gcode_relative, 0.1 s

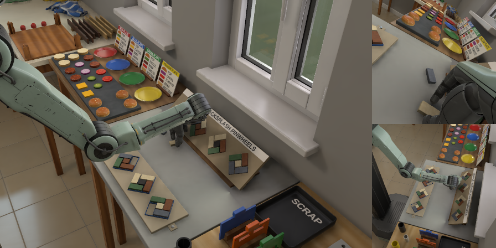R 626 83 21, -7 2 -100, 19 98 1, 13, tips 19 34 148, 21 79 150, 8 53 90, -13 48 79. Base. Camera 51 -879 930, 44 67 -60, 84 -53 1

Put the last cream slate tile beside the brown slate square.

G91 G1 X0.0 Y0.0 Z0.0 A0.0 B0.0 C0.0 S11.5
M100 (thumb) 0.1 -2.7 1.0
M100 (index) 0.0 2.0 0.0
